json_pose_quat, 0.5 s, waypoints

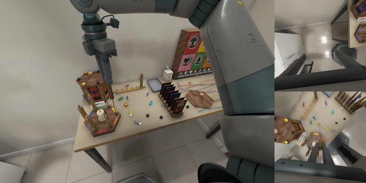R 498 7 281, 0 0 -100, -87 -50 0, 19. L 458 536 295, 0 0 -100, 0 -100 0, 128. Base. Head -16 42. Camera 135 -21 526, 71 -21 -67, -27 -96 0
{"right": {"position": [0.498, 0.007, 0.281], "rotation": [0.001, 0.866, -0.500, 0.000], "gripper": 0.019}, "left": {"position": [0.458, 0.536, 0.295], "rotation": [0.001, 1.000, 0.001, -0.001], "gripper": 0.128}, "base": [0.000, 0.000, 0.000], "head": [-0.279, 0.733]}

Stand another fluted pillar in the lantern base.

{"right": {"position": [0.498, 0.007, 0.194], "gripper": 0.000}, "left": {"rotation": [0.000, 1.000, 0.001, 0.000]}}
